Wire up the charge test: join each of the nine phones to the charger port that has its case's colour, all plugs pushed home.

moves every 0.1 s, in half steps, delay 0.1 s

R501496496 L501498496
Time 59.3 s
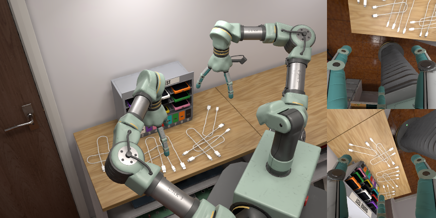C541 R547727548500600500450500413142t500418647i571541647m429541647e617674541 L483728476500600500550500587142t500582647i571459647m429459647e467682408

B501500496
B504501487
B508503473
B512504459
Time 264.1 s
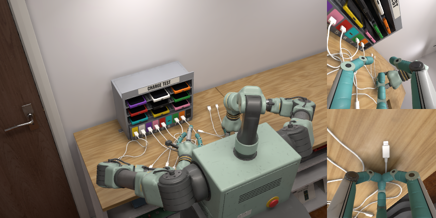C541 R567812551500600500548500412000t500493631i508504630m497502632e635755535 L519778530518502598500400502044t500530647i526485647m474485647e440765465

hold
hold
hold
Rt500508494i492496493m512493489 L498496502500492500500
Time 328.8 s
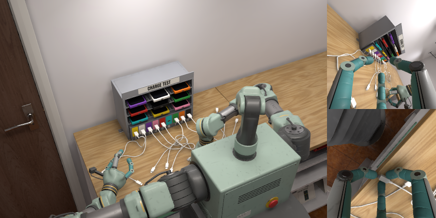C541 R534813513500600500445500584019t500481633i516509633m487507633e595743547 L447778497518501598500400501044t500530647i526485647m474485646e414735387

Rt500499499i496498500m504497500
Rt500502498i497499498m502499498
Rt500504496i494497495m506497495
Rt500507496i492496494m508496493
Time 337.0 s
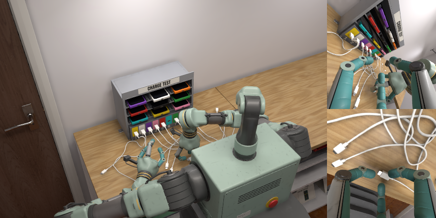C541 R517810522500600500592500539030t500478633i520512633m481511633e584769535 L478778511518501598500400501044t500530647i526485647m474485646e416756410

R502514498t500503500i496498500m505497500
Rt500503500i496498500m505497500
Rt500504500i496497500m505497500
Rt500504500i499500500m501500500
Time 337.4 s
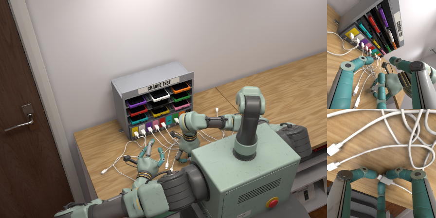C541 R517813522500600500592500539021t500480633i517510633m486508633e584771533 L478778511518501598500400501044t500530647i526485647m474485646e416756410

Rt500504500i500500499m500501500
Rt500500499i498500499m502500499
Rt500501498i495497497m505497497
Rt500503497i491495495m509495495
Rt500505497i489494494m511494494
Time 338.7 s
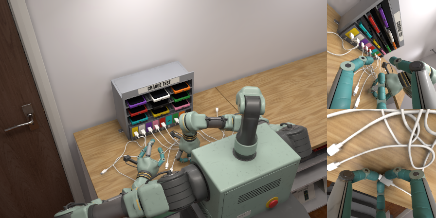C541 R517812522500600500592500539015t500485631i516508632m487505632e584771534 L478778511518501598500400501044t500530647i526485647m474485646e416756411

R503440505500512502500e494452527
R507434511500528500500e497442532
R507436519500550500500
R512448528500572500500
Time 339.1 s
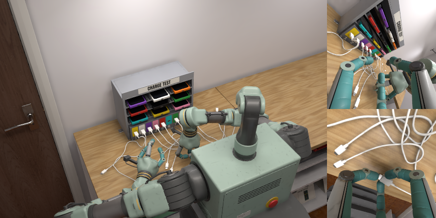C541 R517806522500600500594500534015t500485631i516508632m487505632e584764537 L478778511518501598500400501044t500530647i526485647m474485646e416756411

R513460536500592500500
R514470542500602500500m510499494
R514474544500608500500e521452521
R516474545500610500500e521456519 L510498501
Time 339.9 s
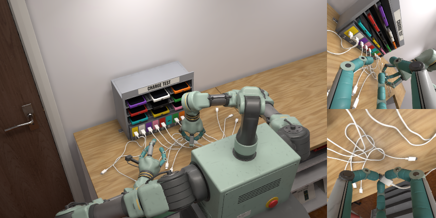C541 R521795535501600500577500436015t500485631i516508633m488506632e589747545 L481779512518501598500400501044t500530647i526485647m474485646e417759413

R516474545500610500500 L616524551e566588606
R514474542500608500500e517460508 L626528554e579590612
R514476540500604500500t500502499i489497493m510499494 L630528555e591586612
R513480534500588500500 L626528552e596580603
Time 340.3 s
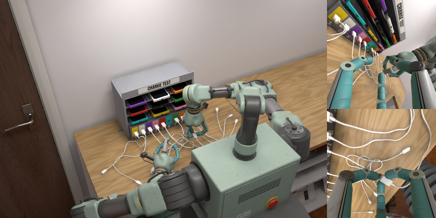C541 R523791542501600500528500404015t500485631i516508633m488506632e592738548 L496783520518501598500400501044t500530647i526485647m474485646e426772428

R510482526500568500500 L620526552e598570591
R506488517500544500500 L601522543e587554573
L578516531
R502496502500510500500i488497493 L550510519
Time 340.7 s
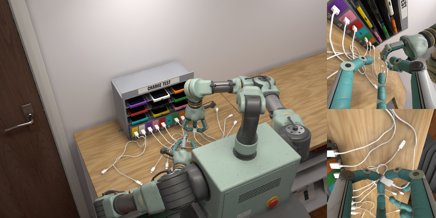C541 R524789547500600499486499401015t500485631i516508632m488506632e594734549 L515787528518501598500400501044t500530647i526485647m474485646e441784442

hold
hold
Rt500501500
hold
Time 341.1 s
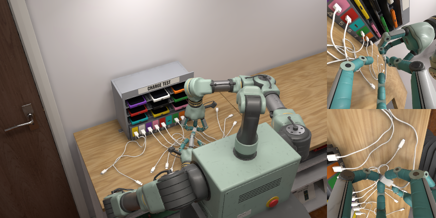C541 R525789547500600499482499402015t500485631i516507632m488506632e594733549 L521789531518501598500400501044t500530647i526485647m474485646e446787446

hold
Rm510500495
hold
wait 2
R499496496 L500492512493504509500t500494500i496502500m504502500
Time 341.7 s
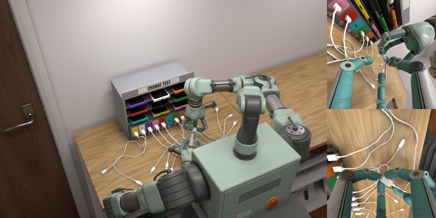C541 R524789547500600499482499402015t500485631i516508632m488506632e594733549 L522789531518501598500400501044t500530647i526485647m474485646e446787446

L502486529485508518500
L504484543482510524500t500494500i496502500m504502500
R500498498i488497492 L507488548483510522500t500494500i496503500m504502500
L508494542t500494500i496503500m504502500
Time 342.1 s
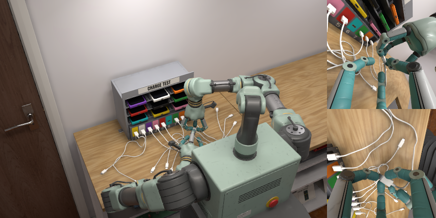C541 R524789547500600499482499402015t500485631i516508632m488506632e594733549 L522788535522509597509401508035t500524647i522487647m478487646e444782451

L508498531t500494500i496503500m504503500
L505500521t500494500i495502500m504503500
L504498513t500494500i495502500m504503500
Lt500494500i495502500m504502500
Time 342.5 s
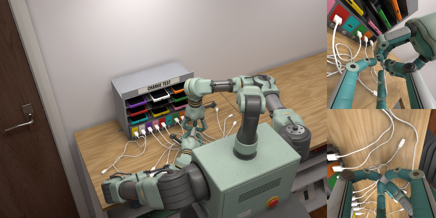C541 R524789547500600499482499402015t500485631i516508632m488506632e594733549 L523788541523514596513402511023t500516647i518490647m482490646e444778457

L502498502t500500499i496503500m504502500
Li496503500m504502500
Ri487498492 Li495503500m504503500
Li500500499m504503500
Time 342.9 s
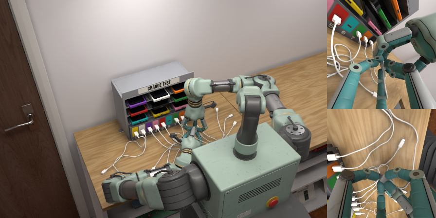C541 R524789547500600499482499402015t500485631i516507632m488506632e594733549 L523788542523514596513402511016t500516647i513492647m486492647e445778458

Rt500500501 Li501500499m504503500
Lm504502500
Lt500494497i492505496m508504495
Lt500482490i477513485m521512484
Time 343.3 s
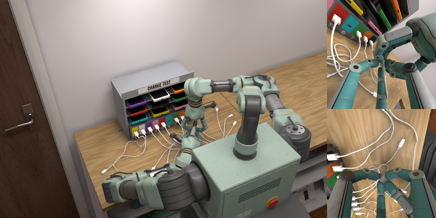C541 R524789547500600499482499402015t500485632i516508632m488506632e594733549 L523788541523514596513402511013t500517647i513492646m490494647e445778458

Lt500478488i473515481m526515479
Lt500476486i475516479m525517478
Rt500501499 Lt500475484i475516477m526517476
hold
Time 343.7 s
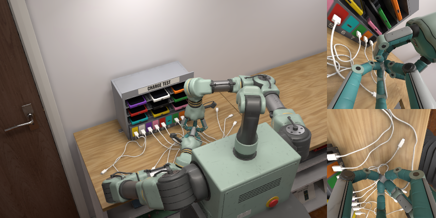C541 R524789547500600499482499402015t500485632i515508632m488506632e594733549 L523788542523514596513402511003t500514645i506495643m495495644e445778458

hold
R504488503i493498496m506500497
R509480507t500500501i500499500m501500500 L500498498t500476485
R525466520t500498501i501501500m499501500 L496500501498494500500i475517478
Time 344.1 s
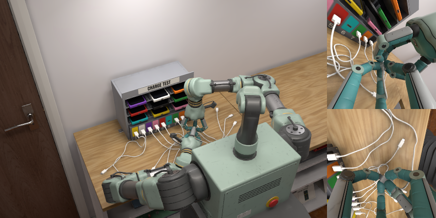C541 R524788547500600499482499402015t500486631i515509633m487506632e594733549 L523788542523514596513401511003t500514645i506495643m495495644e445778458

R544460531500496500500t500496501i503501500m498501500 L487506504496486499500t500473482i472519473m529519472
R560462535500484500500t500495500i504502500m499500497 L476514513494474497500t500469478i468520467m531521466
R566472536502466502500t500492500i507504500m499500494 L463524521492460497500t500466475i466521462m533522461
R555484526500440502500t500486501i511507501m501502490 L449532529491448495500
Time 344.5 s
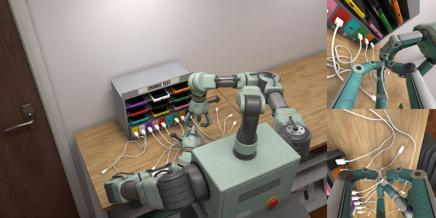C541 R530784551501600499486499401035t500481632i518510633m466514641e599730549 L522787543517514598511401512002t500515645i506497643m496496643e447780459

R536498515500418502500i509506500m501504493 L445530534495440493500i466520463
R513512506500402500500m496504499 L446528537501436492500e591560501
R502516502500396500500t500497499 L444530536507436493500
R498518500500392500500m499501502 L446528541511442493500m533522462
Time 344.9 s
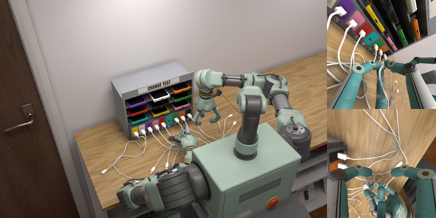C541 R536784554500600499528499404047t500469633i528516633m473515631e605733549 L512793549486517598503402518002t500514645i506496643m497495643e458789457

R498518498500390500500e489554490 L449528543513452496500
R498516498502394500500e488556488 L457526548510466497500t500469478i469519468m530520467
R498516498502400500500 L463524549508478497500t500473483i473516476m526518475
R496512499502420500500 L472516542504488499500t500475484i475515478m524517477
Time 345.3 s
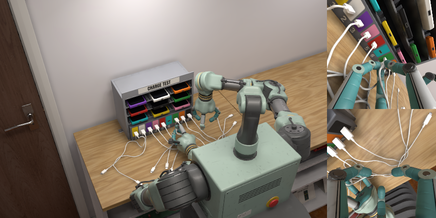C541 R536788555500600500581500441049t500468632i528516633m472516633e604743547 L503798557461512591496401511002t500514645i506496643m497495643e471794460

R496508497500440500500 L481510532
R498504498500464500500 L489506519
hold
hold
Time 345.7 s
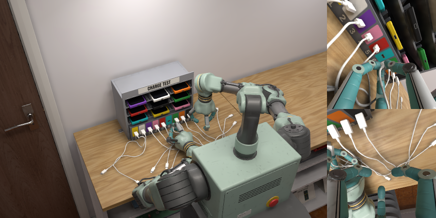C541 R536789555500600500593500464049t500468632i528516633m472516633e603746546 L501800562459511590496401510003t500515645i506496643m496495643e472793462

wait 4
R498496498
hold
hold
R497492495500510500500 L501494490
R497488493500522500500 L507490481
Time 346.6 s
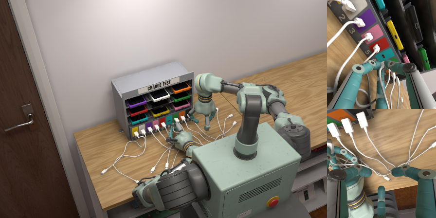C541 R535789555500600500594500465049t500468632i528516633m472516633e603746546 L501800562459511591496401510003t500515645i506496643m496495643e472793462

R497480493500542500500 L522482463502502500500
R499474492500562500500 L536476447506506501500
R499466492500580500500 L558468434512514500500
R497462490500592500500 L575460428518520501500
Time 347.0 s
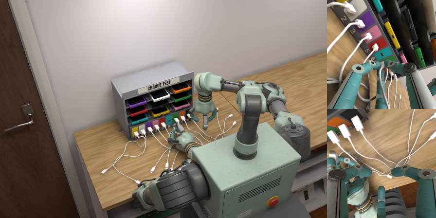C541 R535787555500600500586500448049t500468632i528516633m472516633e603743547 L503799558460510591496401510003t500515645i506496643m496495643e473794460

R497460490500598500500 L587458428520526501500e499512482
R497460490500600500500 L591456432522526501500e499508490
R497460490498600500500 L577464444520524501500t500473483i473516476m526518475
R497460490498600500500 L557472458516518500500t500475484i475515478m524517477
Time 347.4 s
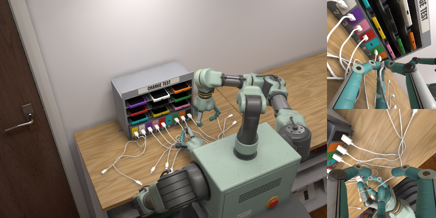C541 R535781553500600500550500413049t500468632i528516633m472516633e604733549 L516792547471501596497400500003t500515645i506496643m496495643e473797456

R492464487498594500500e495454503 L534484475
R486472484500582500500
R475488480500562500500 L505496495502502500500
R465502479500542500500 L501498496
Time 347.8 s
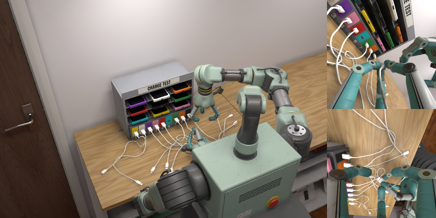C541 R534776552500600499500499400049t500468632i528516633m472516633e604725549 L524789542479495598497400494003t500515645i506496643m496495643e473797455

R457516476
R453520477
R459520478500504500500
R470514484
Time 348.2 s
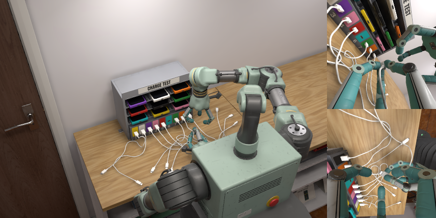C541 R528778549499600499482499402049t500468632i528516633m472516633e598724549 L524789542479494598497400494003t500515645i506496643m496495643e473797455

R483508490
hold
hold
hold
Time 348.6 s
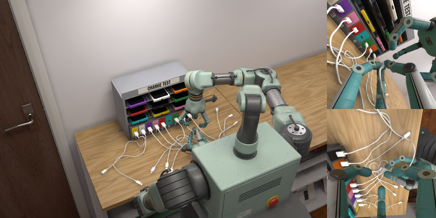C541 R524780547500600499481499402049t500468632i528516633m472516633e594725549 L524789542479494598497400494003t500515645i506496643m496495643e473797455

hold
R501512496505504507500t500504501i495497500m504498500
R503526494508510513500
R505538495508510513500t500504500m505497500
R505540497t500505500i496497500m505497500
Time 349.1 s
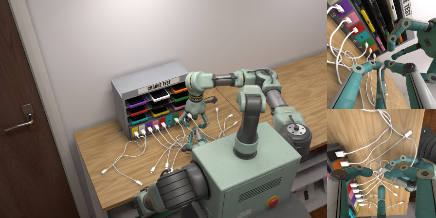C541 R524782547497600501480500402043t500471633i525514633m474515633e596727549 L524789542479494598497400494003t500515645i506496643m496495643e473797455

R502532498503502505500t500506500i496498500m505497500
R500524498i496498500m505497500
Rt500504500i495498500m505497500
Rt500503500i496498500m505497500
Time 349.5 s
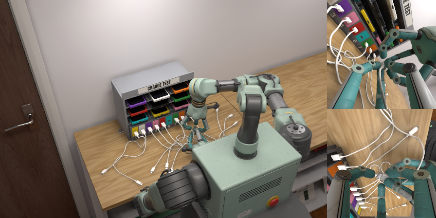C541 R525788547493600503477501403030t500477633i520512633m481511633e598733549 L524789542479495598497400494003t500515645i506496643m496495643e473797455

Rt500503500i496497500m505497500
R501498496t500503500i496497500m505497500
Rt500504500i496497500m505497500
Rt500504500i499500500m500500499
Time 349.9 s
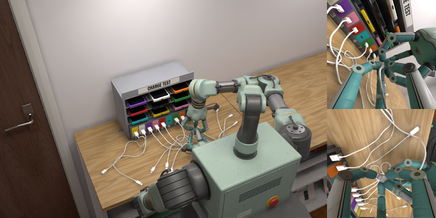C541 R525788547493600503477502403021t500480633i516509633m485508633e599733549 L524789542479494598497400494003t500515645i506496643m496495643e473797455

Rt500505499
Rt500500499i498499499m503499498
Rt500501498i495497497m507497497
Rt500503497i492495495m509495495
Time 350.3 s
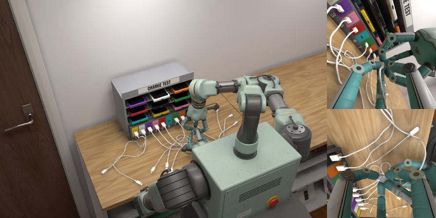C541 R525788547493600503477502403019t500484633i516509633m485508633e599733549 L524789542479495598497400494003t500515645i506496643m496495643e473797455

Ri491496495m509495495
Rm509496495
hold
hold
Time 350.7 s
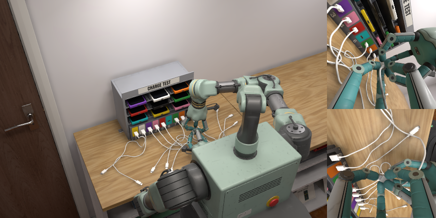C541 R525788547493600503477502403017t500484631i515507633m485507633e599733549 L524789542479495598497400494003t500515645i506496643m496495643e473797455

Rm510497494 Lt500476486i477514480m523516479
Lt500487492i488507490m510509490
Lt500503499i507497500m491498500
Lt500511501i516491503m482492503
Lt500512501m482492504
Rt500502499i490498494 Lt500510502i513493504m484493504
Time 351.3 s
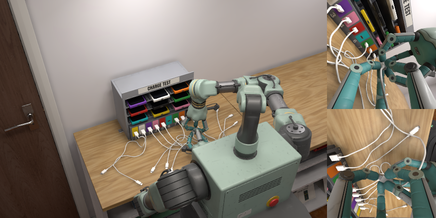C541 R525788547493600503477502403017t500485631i516507633m486507633e599733549 L524789542479494598497400494012t500518645i510494643m491493643e473797455

Lt500503501i506497502m493497502
Lm498499501
hold
Lm501500500
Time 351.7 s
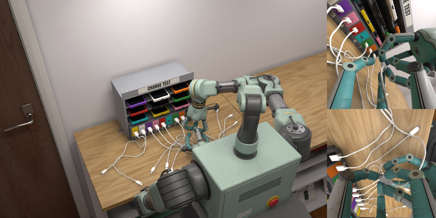C541 R525789547493600503477502403017t500485631i516507633m486507633e599733549 L524789542479494598497400494037t500526647i522487647m477487647e473797455

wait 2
L499498496500502502500
L497498492499508504500
Rt500501500i489499494 L494496485499520508500
L487496476500534514500
L482496467499546520500
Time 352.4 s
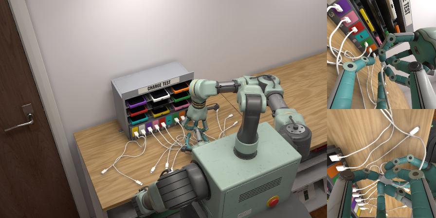C541 R525789547493600503477502403017t500484631i516507633m485507633e599733549 L524789541483495598499400494037t500526647i522487647m477487647e470796455

L479498461499554522500
Rm511498494 L481498461497554522500
L484498467497544518500
Rm511499494 L491498477498532514500
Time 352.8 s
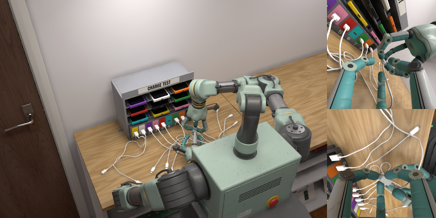C541 R524789547493600503477502403017t500484632i515508633m485506633e599733549 L522789536509495599508401494037t500526647i522487647m477487647e451785454

L496498485
hold
hold
hold
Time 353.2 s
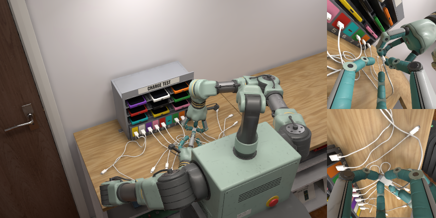C541 R524789547493600503477502403017t500484632i515508633m485506633e599733549 L521789533523497597513401493037t500526647i523487647m477487647e443778454

L499492504490506501500t500497500i498501500m503502500
Rm512500494 L499488510482512501500t500494500i495503500m505503500e472454528
Rt500501500 L501486524477514503500
L505490535479512503500t500494500i495503500m505503500
